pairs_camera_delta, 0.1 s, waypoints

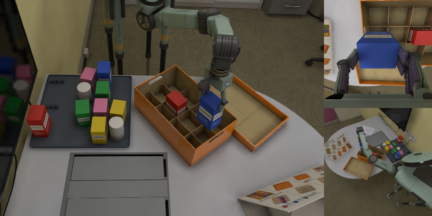R 183 -24 1079, -3 66 75, -63 -60 50, 75. Base. Camera 1098, 6 -61 -79

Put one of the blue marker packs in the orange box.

position x=+3 y=+3 z=-2 rotation rx=-0.6 ry=+0.3 rz=-0.6 grip=-3 | base forward=+0 left=+0 turn_left=+0.0
